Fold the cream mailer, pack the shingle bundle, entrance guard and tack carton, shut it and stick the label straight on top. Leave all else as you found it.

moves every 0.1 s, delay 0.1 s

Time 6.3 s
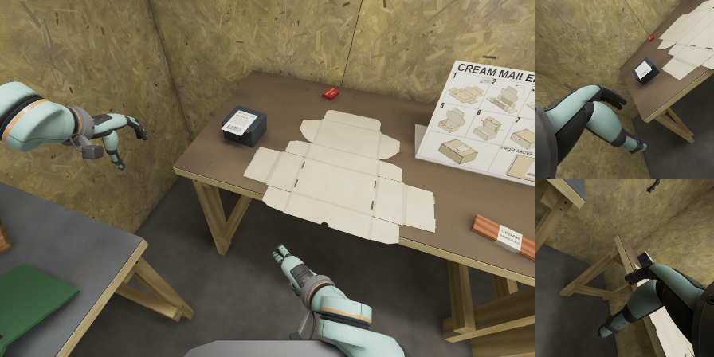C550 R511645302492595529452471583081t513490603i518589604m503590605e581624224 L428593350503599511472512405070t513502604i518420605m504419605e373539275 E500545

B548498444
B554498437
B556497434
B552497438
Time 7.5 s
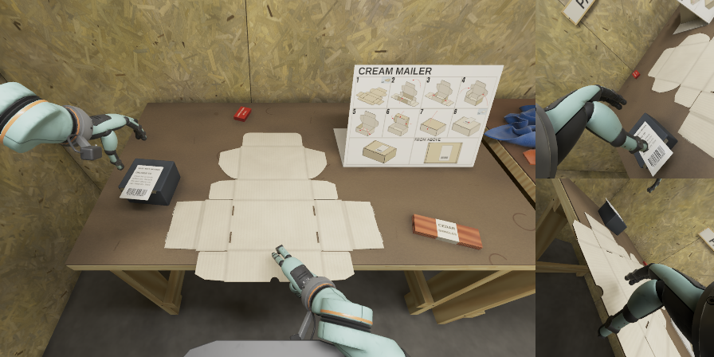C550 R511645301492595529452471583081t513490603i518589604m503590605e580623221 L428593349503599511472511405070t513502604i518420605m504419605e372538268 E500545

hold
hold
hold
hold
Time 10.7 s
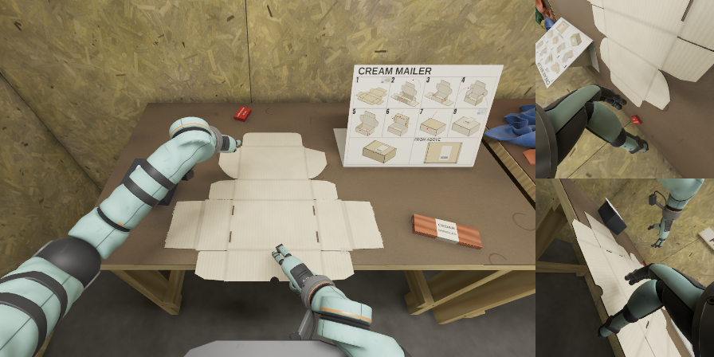C551 R511645300492596528452471583081t513490603i518589604m503590605e580623220 L470620377460568561408469474070t513502604i518420605m504419605e425598292 E500545

L537509485470499479500
L536503483473500481500
L533498483477501483500
L529495485481502485500
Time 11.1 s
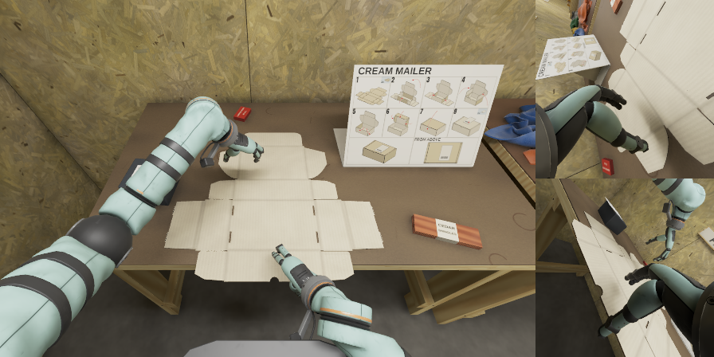C551 R511645300492596528452471583081t513490603i518589604m503590605e580623220 L485626371481594527403486482070t513502604i518420605m504419605e434594296 E500545

L524494487485502488500
L517495489489502492500
L511495492493502495500
L505496496497501497500
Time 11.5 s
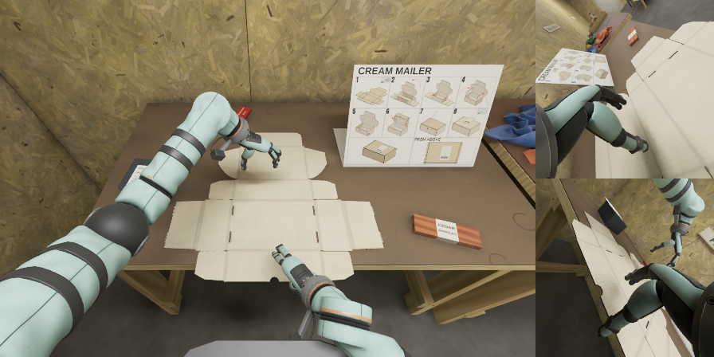C551 R511645300492596528452471583081t513490603i518589604m503590605e580623220 L496624364499600503401499487070t513502604i518420605m504419605e440590299 E500545

hold
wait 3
Rm500499500
Ri498500500m500487500
Ri497500500m500460488
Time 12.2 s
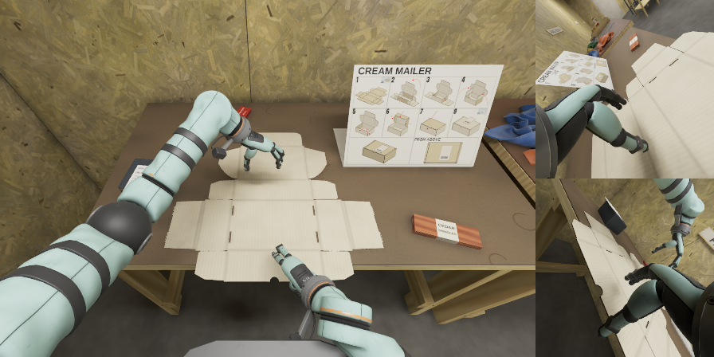C551 R511645300492596528452471583081t513490603i518589604m503589605e580623220 L497624363502600500401502488070t513502604i518420605m504419605e441590299 E500545

Ri496500500m501453471
Ri497500500m502464460
Rm502484469
Ri499500500
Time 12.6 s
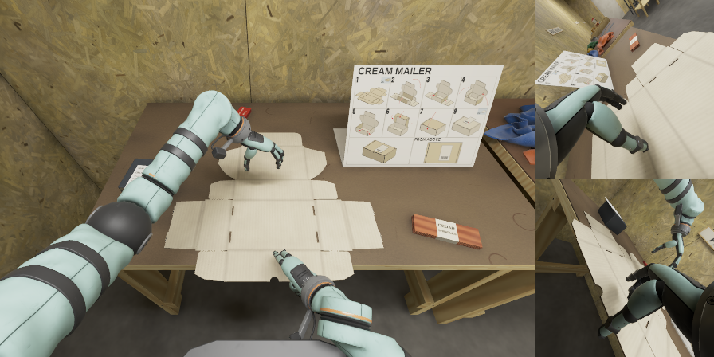C551 R511645300492596528452471583062t513490603i514589604m505539572e580623220 L497624363501600500401502488070t513502604i518420605m504419605e441590299 E500545

Rm500499495
Rm500500498
Rt500505501i500495501 L500509499t500505500i500495500m500495500
R502499500t500509500i500490498 L500528498t500509499i500494500m500491500
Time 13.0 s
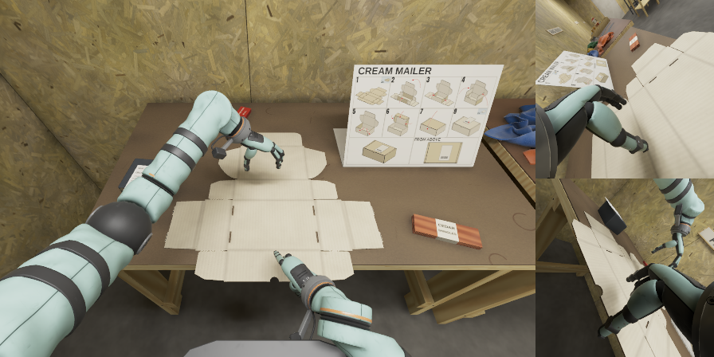C551 R511645300492596528452471583061t513489603i513589604m505537563e580623220 L497624363501600500401502488070t513502604i518420605m504419605e441590299 E500545

Rt500512495i500489495 L499540498i500494500
Rt500513489i500488488 L499544499i500496499
Rt500511494i499494498 L499533499
Rt500512499i500489498m500500498 L499514498
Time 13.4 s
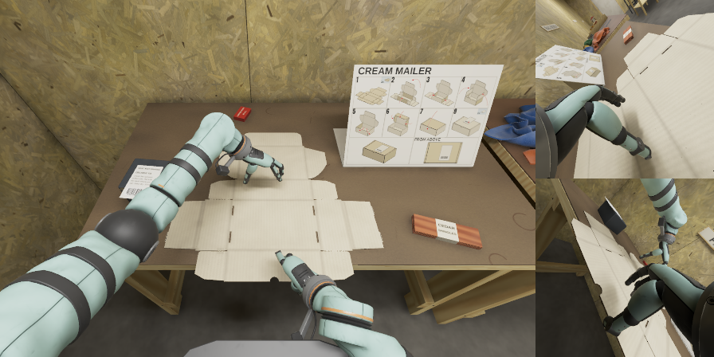C551 R511645301492596528452471583040t513503600i513574599m505537563e580623220 L497640363502600500401502488081t513510603i518413605m503411605e444593297 E500545

Rt500501497i500499496m500499500
Rt500504498i501496498m500500499
Rt501512496i502489498m500500498
Rt500498497i500502498m500500501
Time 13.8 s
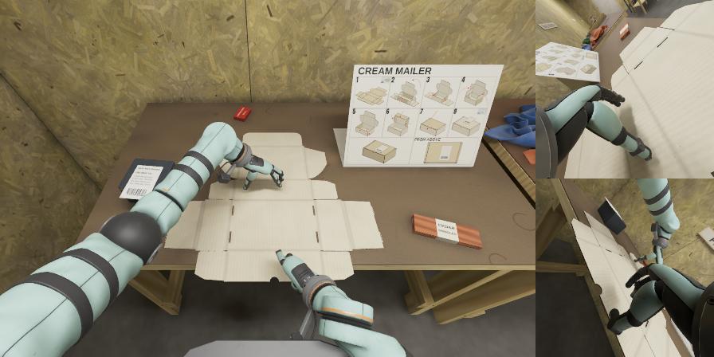C551 R511645301492596529452471583029t513510595i513568595m505536562e580623220 L497644363501600500401502488081t513511603i518412605m503411605e445594296 E500545

Rt500501500i500497498m500499500
R500498499t500494498i499504496m500500502
R500497499t499495498i499505498
Ri499506499
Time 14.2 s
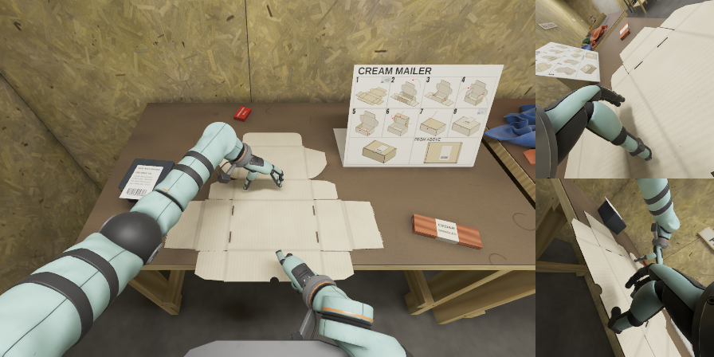C551 R511645300492596528452471583025t513512593i513565592m505536562e580623220 L497644363501600500401501488081t513511603i518412605m503411605e445593296 E500545

hold
hold
R499507500t500499500 L499506500
R498514501501500501500 L499514500
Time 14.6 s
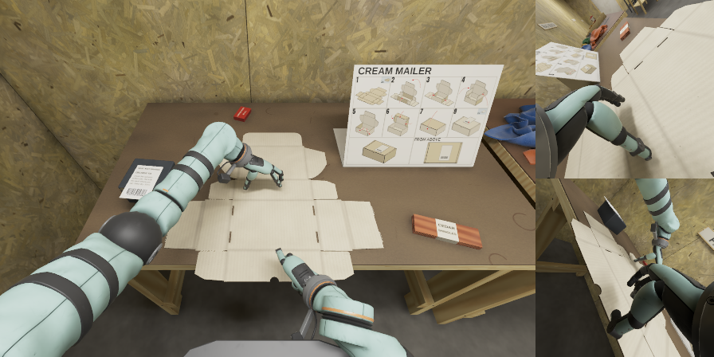C551 R512645301492596528452471583032t512509592i513570592m505537563e580623220 L497644363501600500401501488081t513511603i518412605m503411605e445593296 E500545

R498510501 L500513499
L499509499
L499507499
L499509498
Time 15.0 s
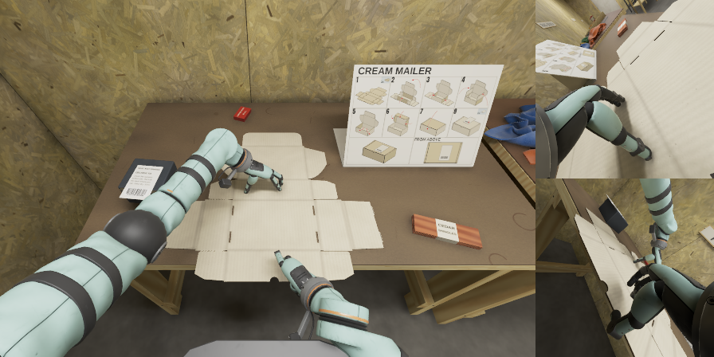C551 R511649301491595529452470583033t513508592i513570592m505537563e581623220 L497649364502600500401502488081t513511603i518412605m504411605e447593297 E500545

hold
L499508499
hold
Lt500498501m499500502
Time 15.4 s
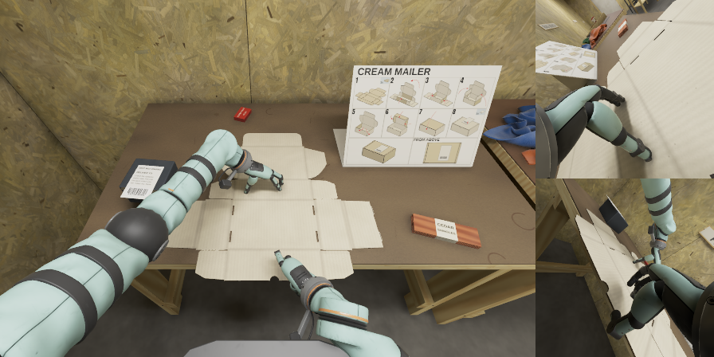C550 R511649302491595529452470583033t513508592i513570592m505537563e581623222 L497650365503600501401503488081t513512603i518412605m504411604e448592298 E500545

hold
Lm498499502
R500499502
hold
R501499502
Lt500498501
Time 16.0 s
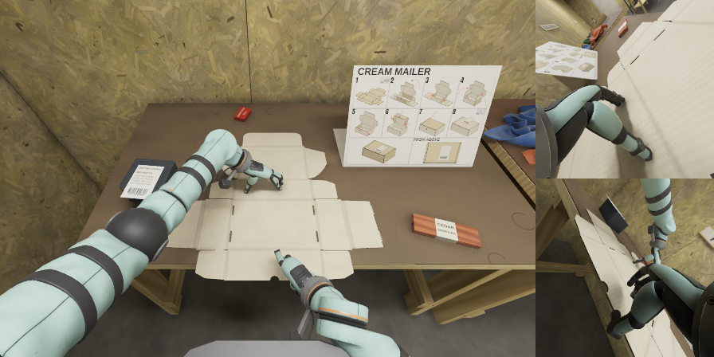C550 R511649302491595529452470582033t513508592i513570592m505537563e581623222 L497650365503600502401504488081t513511603i518412605m504411605e448592298 E500545

hold
Lm498499502
R500501501
R500505502 Lm497499502
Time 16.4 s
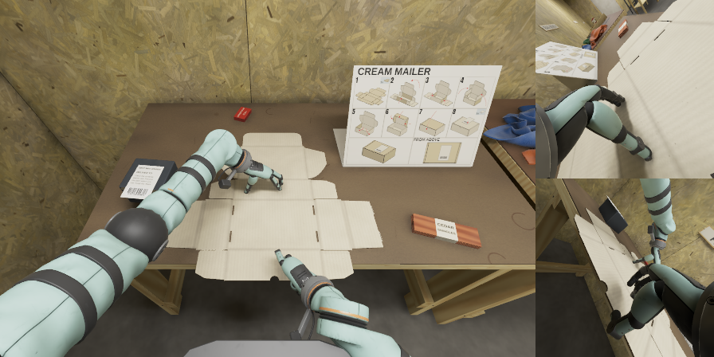C550 R511649302491595529452470582033t513508592i513570592m505537563e581623222 L497650365503600502401504488081t513511603i518412605m504411605e448592298 E500545

R501506505 Lt499498501m497499501
R501502510 L500509499498499503500
R500498510499500500500
R500496506
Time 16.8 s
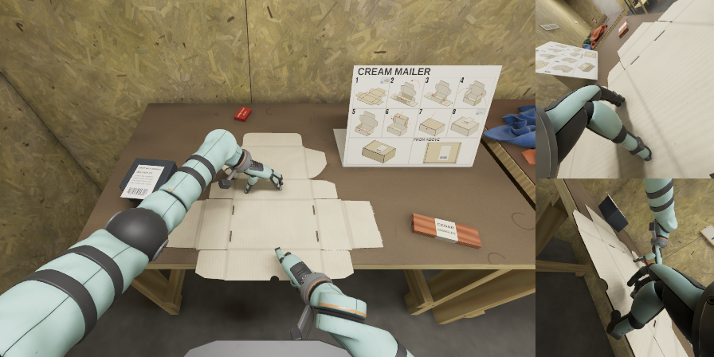C550 R511651305491595529452470583033t513508592i513570592m505537563e581623224 L497650365504600501401504487081t512511603i518412605m504411606e448592299 E500545

R500491504498500500500
R500485504496500500500t499502500 Lt500498501
R500478507495500500500
R500471509493500500500 Lt501498501
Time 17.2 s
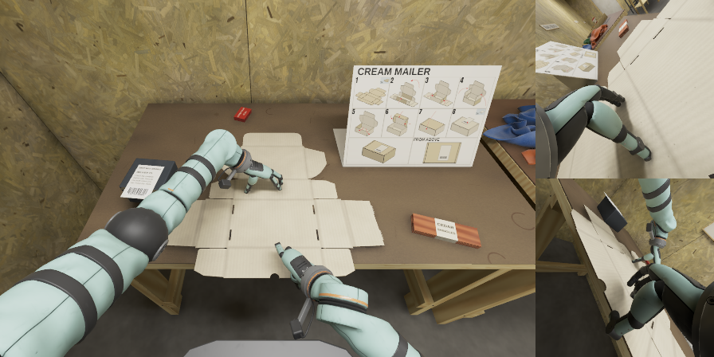C550 R511646306491596525452474584034t514506592i513570592m505537563e580624226 L497650365504600501401504487081t512511603i518412605m504411606e448592299 E500545

R500467512492500500500t497503499
R500466515491500500500e482503530 Lm497498501
R500466517491500500500t496504498e480501535 Lm497498500
R500468519491499500500e485497542
